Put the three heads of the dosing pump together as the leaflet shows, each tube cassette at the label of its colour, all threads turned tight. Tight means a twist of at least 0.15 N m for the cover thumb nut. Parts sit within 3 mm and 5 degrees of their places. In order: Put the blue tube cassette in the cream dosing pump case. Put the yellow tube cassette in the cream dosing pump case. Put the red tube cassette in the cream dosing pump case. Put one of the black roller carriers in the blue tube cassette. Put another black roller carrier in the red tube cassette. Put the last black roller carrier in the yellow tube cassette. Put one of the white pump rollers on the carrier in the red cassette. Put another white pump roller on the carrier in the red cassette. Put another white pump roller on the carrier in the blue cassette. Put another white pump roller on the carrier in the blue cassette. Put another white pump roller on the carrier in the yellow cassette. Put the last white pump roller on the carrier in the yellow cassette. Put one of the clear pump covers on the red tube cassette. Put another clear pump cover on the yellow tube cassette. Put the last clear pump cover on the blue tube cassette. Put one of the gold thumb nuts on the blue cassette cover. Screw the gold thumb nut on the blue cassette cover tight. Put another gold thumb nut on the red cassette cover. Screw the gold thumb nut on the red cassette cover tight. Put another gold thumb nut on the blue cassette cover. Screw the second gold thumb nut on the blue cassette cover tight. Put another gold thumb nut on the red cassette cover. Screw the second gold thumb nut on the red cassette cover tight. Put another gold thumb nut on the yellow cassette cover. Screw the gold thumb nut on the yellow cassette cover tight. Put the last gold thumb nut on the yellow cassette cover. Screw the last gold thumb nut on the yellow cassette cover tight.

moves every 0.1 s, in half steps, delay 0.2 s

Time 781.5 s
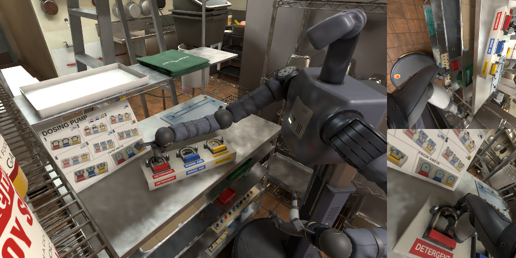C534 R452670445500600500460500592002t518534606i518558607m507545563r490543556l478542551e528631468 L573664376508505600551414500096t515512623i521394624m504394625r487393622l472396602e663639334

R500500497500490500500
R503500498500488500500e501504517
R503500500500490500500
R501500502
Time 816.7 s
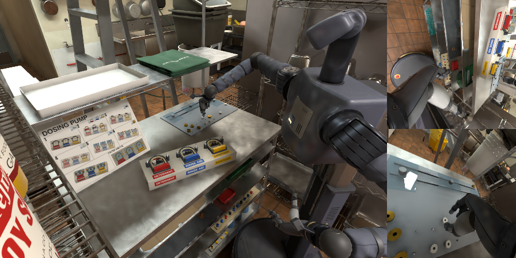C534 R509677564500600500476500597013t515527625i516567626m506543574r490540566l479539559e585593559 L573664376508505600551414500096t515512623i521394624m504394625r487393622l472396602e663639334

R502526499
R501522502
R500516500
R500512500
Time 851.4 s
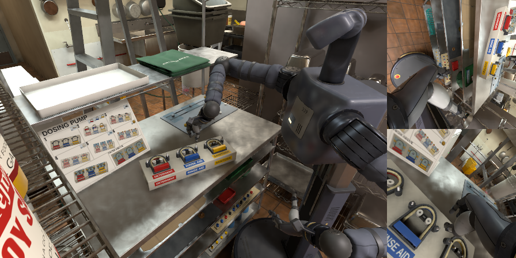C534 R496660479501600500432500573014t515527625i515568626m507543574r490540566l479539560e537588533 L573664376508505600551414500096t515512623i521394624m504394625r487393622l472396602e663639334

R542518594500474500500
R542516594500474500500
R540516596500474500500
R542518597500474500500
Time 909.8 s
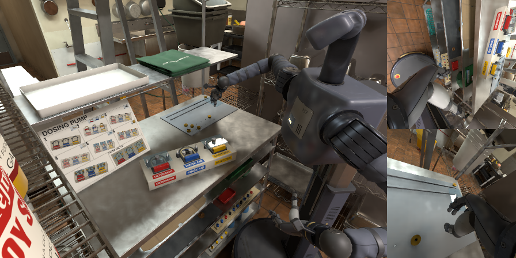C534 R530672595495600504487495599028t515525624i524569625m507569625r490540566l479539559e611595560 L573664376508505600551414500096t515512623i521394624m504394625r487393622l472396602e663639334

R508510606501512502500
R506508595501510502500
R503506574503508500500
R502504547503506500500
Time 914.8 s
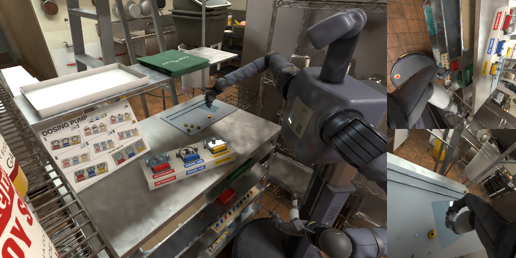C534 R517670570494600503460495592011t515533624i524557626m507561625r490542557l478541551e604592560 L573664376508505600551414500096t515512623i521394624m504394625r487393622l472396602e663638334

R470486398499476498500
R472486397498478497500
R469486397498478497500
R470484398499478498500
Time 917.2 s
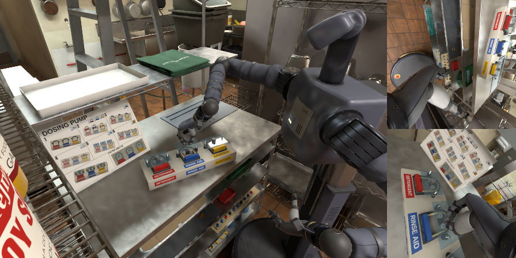C534 R486658461500600500405500531011t514532624i524557625m506561625r490543556l478541551e533589528 L573664377508505600551414500096t515512623i521394624m504394625r487393622l472396602e663639334

hold
hold
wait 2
R500504497497494502500
R501508494495488507500
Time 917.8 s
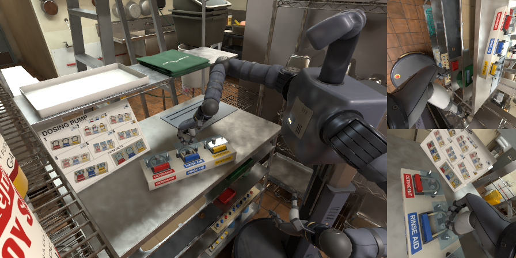C534 R486658461500600500405500531011t514532624i524557625m506561625r490543556l478541551e533589528 L573664376508505600551414500096t515512623i521394624m504394625r487393622l472396602e663639334

R502512496497490505500
R502512499
R500510500
R500508500
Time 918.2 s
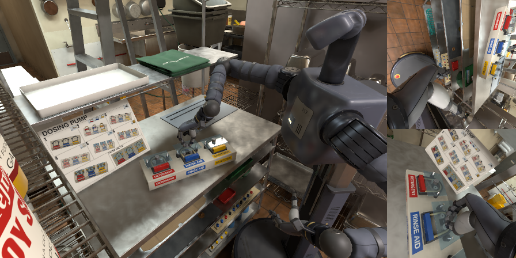C534 R486660460497600498403498526011t514532624i524557625m506561625r490543556l478541551e534590530 L573664376508505600551414500096t515512623i521394624m504394625r487393622l472396602e663639334

hold
R500502500
hold
hold
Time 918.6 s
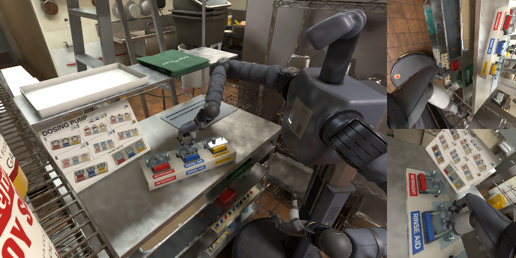C534 R486661460497600498403498526011t514532624i524557625m506561625r490543556l478541551e534591530 L573664376508505600551414500096t515512623i521394624m504394625r487393622l472396602e663639334

R500504500
R500510500
R500512500
R500510500m500493497
R500508500
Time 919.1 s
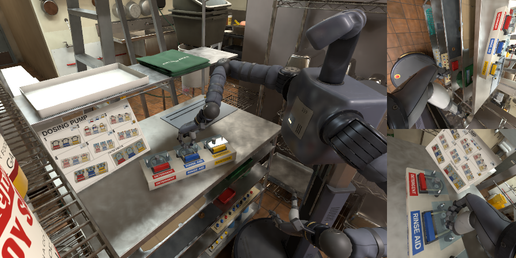C534 R486663460497600498403498526011t514532624i524557625m506561625r490543556l478541551e534592529 L573664376508505600551414500096t515512623i521394624m504394625r487393622l472396602e663639334

R500506500
hold
hold
hold
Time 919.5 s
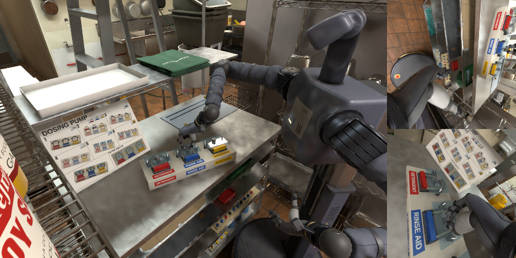C534 R486664460497600498403498526011t514532624i524557625m506561625r490543556l478541551e534593529 L573664376508505600551414500096t515512623i521394624m504394625r487393622l472396602e663639334

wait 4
Rt500505499i500498499m500497498
Rt501500500i500499500m500499500
Rt500498500i500502500m500502500
Rt500497500i500503500m500503500
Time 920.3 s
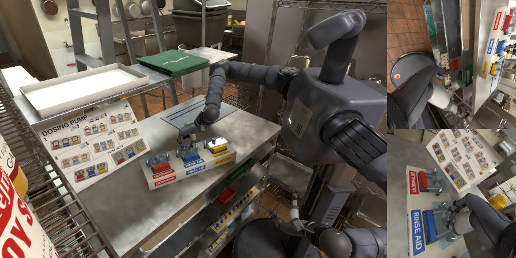C534 R486664460497600498403498526012t514531624i524557625m506561625r490543556l478541551e534593529 L573664376508505600551414500096t515512623i521394624m504394625r487393622l472396602e663639334

Rt500497500i500504500m500504500
Rt500494500i500510500m500507500r500499502l500499501
Rt500496500m500505500r500500504l501497503
Rr500498506l500498505
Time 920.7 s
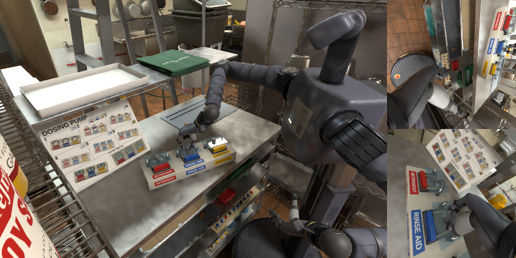C534 R486664460497600498403498526025t514526624i524565626m506567625r490542557l478541552e534593529 L573664376508505600551414500096t515512623i521394624m504394625r487393622l472396602e663639334

Rr500499503l500499503
Rt501500500r500500502l500500502
R500494500r500500502l501500502
R500480500e500486500
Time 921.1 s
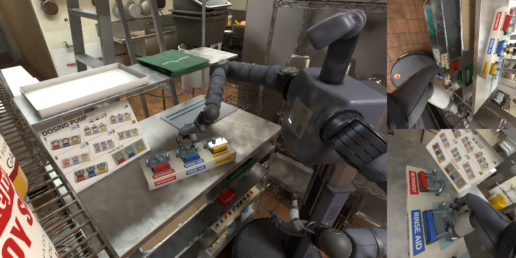C534 R486664460497600498403498526029t514525624i524569626m506569625r490541561l478539556e534593529 L573664376508505600551414500096t515512623i521394624m504394625r487393622l472396602e663639334

R500470500r500500502e502478506
R502468499r500500502l500500502e504480505
R502476499
Rr500499501
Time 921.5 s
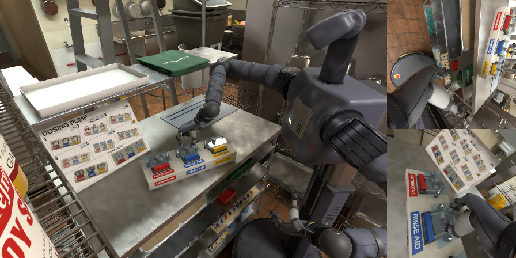C534 R486658460497600497403497526028t515525624i524569626m506569625r490541564l479539558e534590530 L573664376508505600551414500096t515512623i521394624m504394625r487393622l472396602e663639334

Rr500499501l500500501
hold
hold
B500500505
B500500519
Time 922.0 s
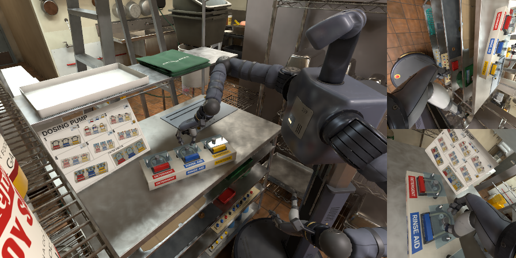C534 R486658460497600498403498526028t515525624i524569626m506569625r490540566l478539559e534589530 L573664376508505600551414500096t515512623i521394624m504394625r487393622l472396602e663639334

B500500535
B500500542
B500500536
L502500499 B500500520
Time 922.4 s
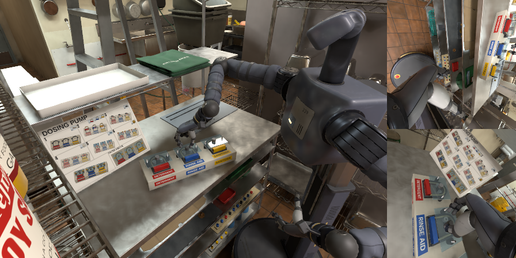C534 R483658448497600497401498517028t515525624i524569626m506569625r490540566l478539560e525589522 L577664373500505600551414505096t515512623i521394624m504394625r487393622l472396602e671639338

hold
hold
hold
hold
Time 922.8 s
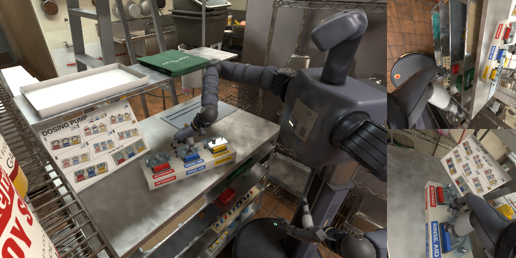C534 R483658443497600497401498514028t515525624i524569626m506569625r490540566l478539560e522589519 L580664371496505600551414507096t515512623i521394624m504394625r487393622l472396602e674639340

L499500498
hold
hold
hold
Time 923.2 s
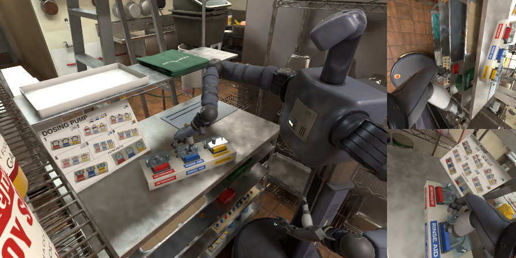C534 R483657443497600497401498514028t515525624i524569626m506569625r490540566l478539560e522589519 L579664371496505600551414506096t515512623i521394624m504394625r487393622l472396602e674639340

R500498500 L500504500
Re501506502 L500512500e500512500
Re502512503 L500522500e500524500
Re503516505 L500528500e500532500
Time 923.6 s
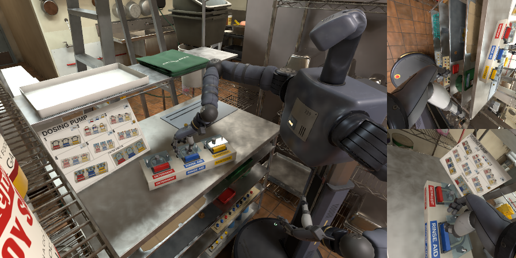C534 R483657443497600497401498514028t515525624i524569626m506569625r490540566l478539560e522589519 L579666371496505600551414506096t515512623i521394624m504394625r487393622l472396602e674640340

Re503516505 L500530500e500532500
Re502516503 L500532500e500534500
Re504516502 L500532500e500532500
R500500500e504516502 L500526500e500528500
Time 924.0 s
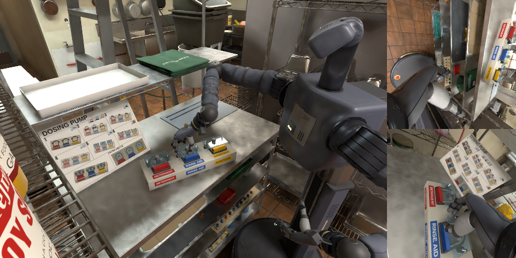C534 R483657443497600497401498514028t515525624i524569626m506569625r490540566l478539560e523593520 L579672371496505600551414506096t515512623i521394624m504394625r487393622l472396602e674647340

R500500500e501510502 L500518500e500520500
L500510500e500510500
hold
hold
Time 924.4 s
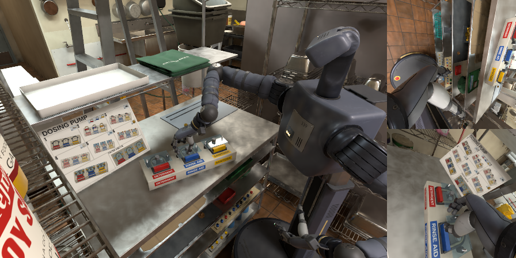C534 R483657443497600497401498514028t515525624i524569626m506569625r490540566l478539560e523595520 L579677371496505600551414506096t515512623i521394624m504394625r487393622l472396602e674651340

hold
Rt500498501i500503501m500499499
Rt500489502i498514502m499488491
Rt500476501i495526501m499478475
Rt500469499i495530498m500480461
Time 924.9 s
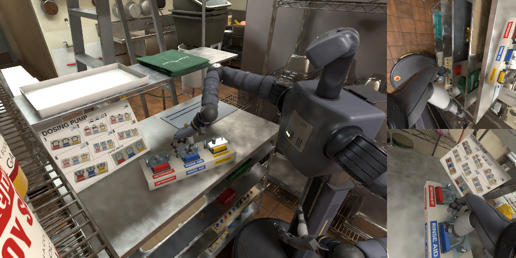C534 R483657443497600497401498514036t515518626i523578627m505561619r490540566l478539560e523595520 L579677371496505600551414506096t515512623i521394624m504394625r487393622l472396602e674651340

Rt500474497i494522496m501487465
Ri495511497m501496479
hold
Rm500500495
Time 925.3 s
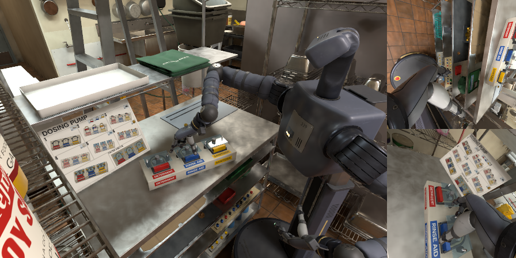C534 R483657443497600497401498514069t515489623i516604624m506543579r490540566l478539560e523595520 L579677371496505600551414506096t515512623i521394624m504394625r487393622l472396602e674651340

Rt500501500i500499500m500500496
R503502520t500509501i500491501
R508504547500498500500t500515501i500483501
R514504576500496500500t500514501i500485501
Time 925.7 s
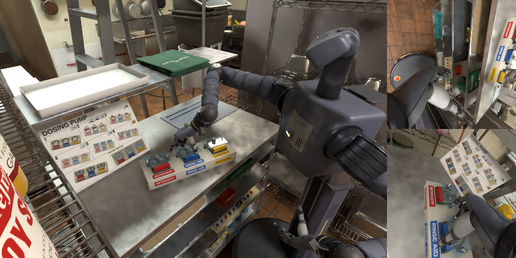C534 R483658445497600497401498514066t515491624i515602624m506543575r490540566l478539560e524596522 L579677371496505600551414506096t515512623i521394624m504394625r487393622l472396602e674651340

R519506596502494499500t500512500i500486500
R519508603504494500500t500512500i500487500
R519508603509496499500t500513500i500488500e583504571
R518510602512496497500t500511500i500488500
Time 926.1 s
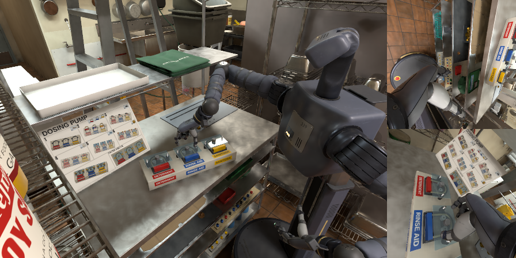C534 R487659467498600500400498509035t515511625i515579625m506543575r490540566l478539560e539598538 L579677371496505600551414506096t515512623i521394624m504394625r487393622l472396602e674651340

R517510600513494499500t500509500i500494500
R518512602512494500500t500509500i500495500
R519510603511496498500t500499500i500498500
R519510603512496497500t500503499i500492499m500501498r500500499l500500499
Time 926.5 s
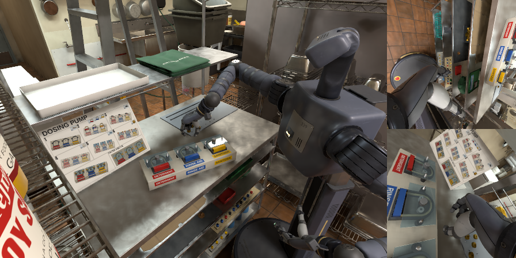C534 R491662490498600509400498505019t515523625i515571625m506543575r490540566l478539560e558600550 L579677371496505600551414506096t515512623i521394624m504394625r487393622l472396602e674651340

R518510602513496499500t500503500i500498500m500501500r500500501l501500500
R517512600512494500500t500506499i500497499m500500499r499500500
R518512602512494500500t500499500i500501500m500500501r500500501l500500501e586516513
R519512603513496499500t500502500i500498500e581518509
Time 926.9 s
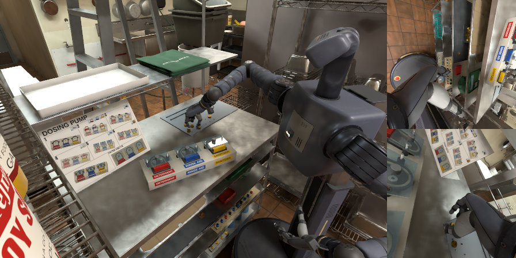C534 R495664513499598518400498501014t515526624i516567625m506544573r490540566l479539559e578604557 L579677371496505600551414506096t515512623i521394624m504394625r487393622l472396602e674651340

R519510601513496499500t501507499i501493499m500500499r500500498l500501498e573516504
R517510600512496500500t501513497i501488497m500500497r500500497l501500497
R518512602513494502500t500499501i499503501m500500501r500500501l501500500
R518512602513494502500m500500502r500500502
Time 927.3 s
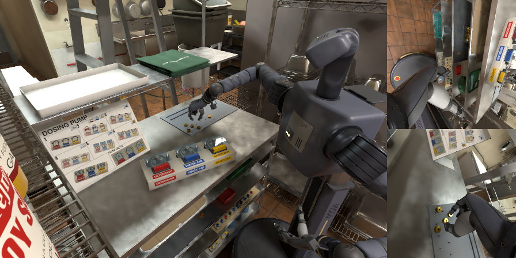C534 R499666536498596527400499498002t516533622i516559623m506543572r490540564l479539558e594607558 L579677371496505600551414506096t515512623i521394624m504394625r487393622l472396602e674651340

R519510603512496500500t499492502l500500502e546504495
R519512603512496500500e539502495
R518512602513496502500e532502495
R519512601513494502500e527498495
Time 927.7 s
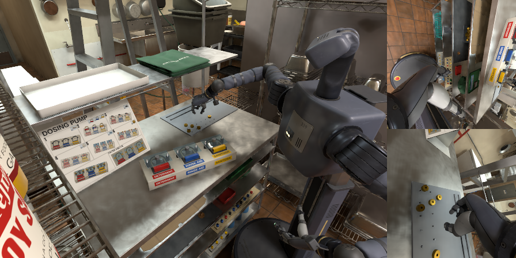C534 R502669556497594534400499494015t515526625i515567626m506544574r490540566l479539560e605607557 L579677371496505600551414506096t515512623i521394624m504394625r487393622l472396602e674651340

R519510601512494500500e521496496
R518510602512496500500
R518512602513496502500
R518512602513494502500
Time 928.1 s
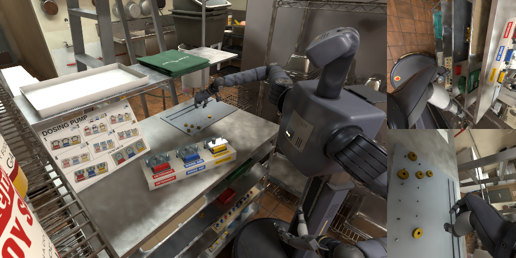C534 R507671581495590543401499490015t515525625i515568626m506544574r490540566l479539560e609606556 L579677371496505600551414506096t515512623i521394624m504394625r487393622l472396602e674651340

R519512603513494502500e494494501
R518510602513496502500e489502502
R519512601514496501500e485510502
R519512603514494501500
